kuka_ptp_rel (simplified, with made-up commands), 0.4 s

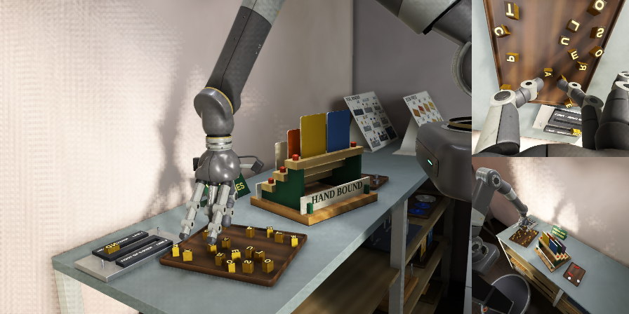R joints 9 42 -1 108 -3 35 -107, 574 -77 953, 1 4 -100, 11 99 4, 25, tips 0 -25 176, 30 122 159, 0 23 178, -30 125 157. Torso joints 901. Base. Camera 293 763 1297, 27 -94 -21, -96 -26 -5

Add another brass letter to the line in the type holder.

PTP_REL {A1 1.14, A2 0.79, A3 0.87, A4 0.92, A5 -0.27, A6 -1.99, A7 -1.91}
GRIP(25.4)
